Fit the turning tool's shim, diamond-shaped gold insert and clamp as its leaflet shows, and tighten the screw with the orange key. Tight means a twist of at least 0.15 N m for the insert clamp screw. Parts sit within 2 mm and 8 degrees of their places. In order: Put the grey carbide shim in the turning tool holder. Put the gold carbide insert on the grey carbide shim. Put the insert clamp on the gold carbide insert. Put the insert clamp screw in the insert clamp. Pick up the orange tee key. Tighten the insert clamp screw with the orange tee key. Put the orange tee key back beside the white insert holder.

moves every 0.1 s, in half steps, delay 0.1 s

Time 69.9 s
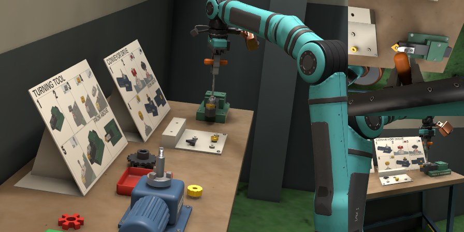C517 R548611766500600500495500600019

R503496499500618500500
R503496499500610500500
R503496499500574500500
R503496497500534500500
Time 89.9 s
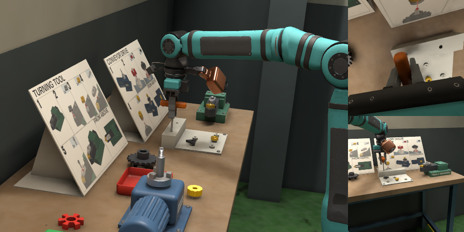C517 R512634698501600500520500598019

R501498498500500500515
hold
hold
hold
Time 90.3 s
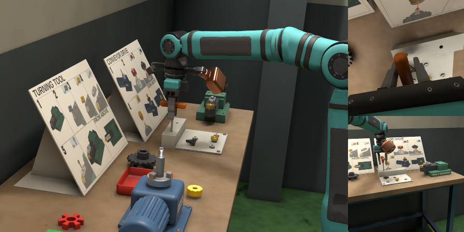C517 R512634698501600500520500598034

R503494499
R503482499
R503466499
R501444498502500501503
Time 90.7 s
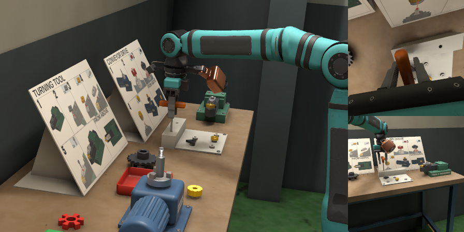C517 R512632698501600499520500598034

R503428499501500503507
R506424494504500506500
R514430488508500513509
R523442480516500522500
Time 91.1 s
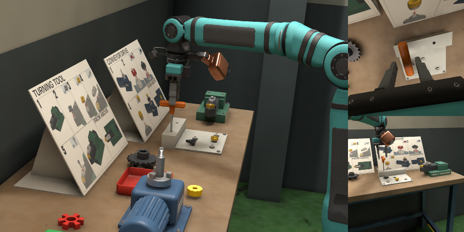C517 R512620698499600501520499598050

R534450473522500530509
R539456471527500534500
R540458469527500534508
R539458471527500534500
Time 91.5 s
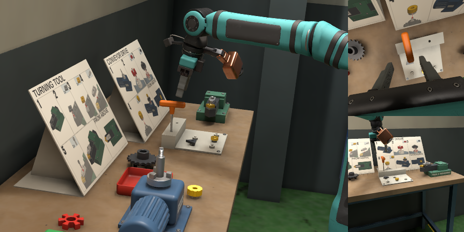C517 R518611693480597515521489597067

R536460472525500533500
R528468478519500525500
R519478485513500517500
R509490492
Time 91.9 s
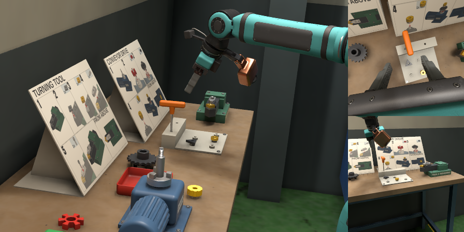C517 R524605689463589528524480595067

R505494497503500503503
hold
hold
hold
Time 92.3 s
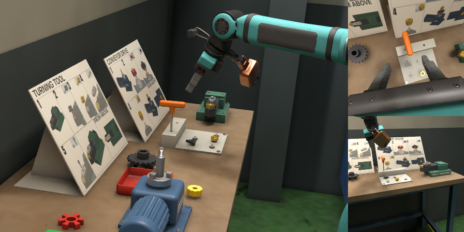C517 R525604689461587530524479595070

hold
hold
hold
hold
R503500499
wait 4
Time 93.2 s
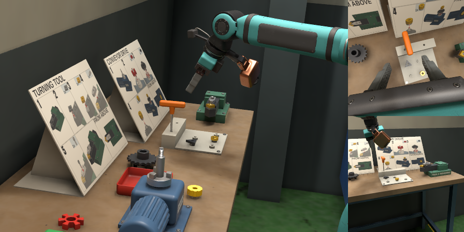C517 R525605689461587530524479595070

hold
hold
hold
hold
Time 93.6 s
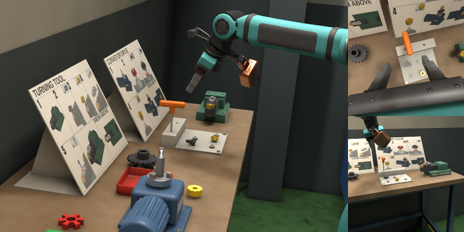C517 R525605689461587530524479595070

hold
hold
hold
hold
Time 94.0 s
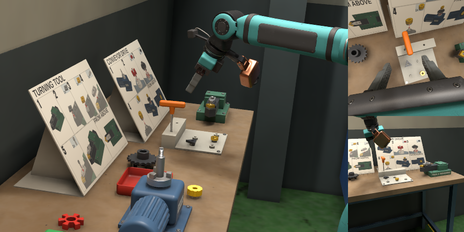C517 R525605689461587530524479595070

done
